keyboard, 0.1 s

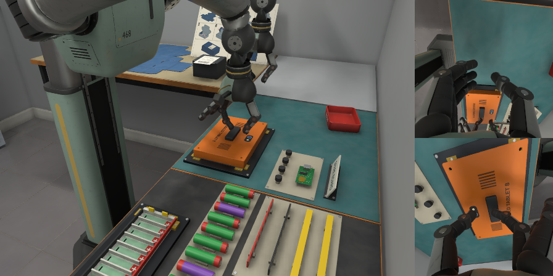R 77 393 739, 4 100 7, -84 0 55, 27, tips 0 -23 145, 23 102 129, 0 22 146, -23 99 132. L 160 344 990, 0 100 0, 91 0 -41, 26, tips 0 23 145, 23 -20 146, 0 -21 147, -23 -20 147. Base. Camera 467, -1 50 86, 100 1 0

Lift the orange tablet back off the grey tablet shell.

R> a3 f1 w6 k1 q2 L> x1
